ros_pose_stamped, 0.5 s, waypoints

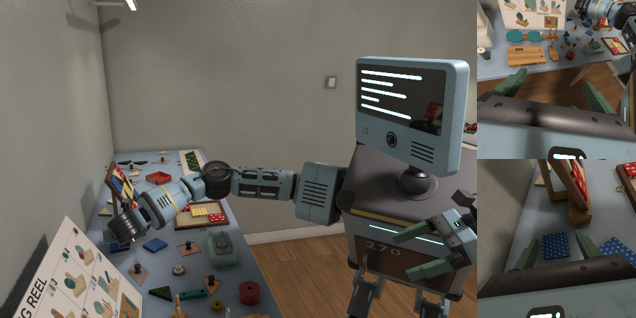R 429 -801 47, -45 -69 -57, -83 55 0, 71. L 391 18 249, 27 -79 -54, -94 -34 3, 110. Base. Camera 1061 41 637, -81 -50 -31, -53 85 0
right_pose: {position: {x: 0.4295, y: -0.8007, z: 0.0472}, orientation: {x: 0.418, y: -0.781, z: 0.220, w: 0.409}}
right_gripper: {position: 0.0711}
left_pose: {position: {x: 0.3915, y: 0.0183, z: 0.2488}, orientation: {x: 0.723, y: -0.498, z: 0.385, w: 0.284}}
left_gripper: {position: 0.1100}
base: {forward: 0.0000, left: 0.0000, turn_left: 0.000}

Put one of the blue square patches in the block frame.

right_pose: {position: {x: 0.4364, y: -0.8032, z: 0.0372}, orientation: {x: 0.405, y: -0.789, z: 0.216, w: 0.410}}
left_pose: {position: {x: 0.3913, y: 0.0181, z: 0.2486}, orientation: {x: 0.723, y: -0.498, z: 0.385, w: 0.285}}
base: {forward: -0.0001, left: -0.0002, turn_left: 0.000}
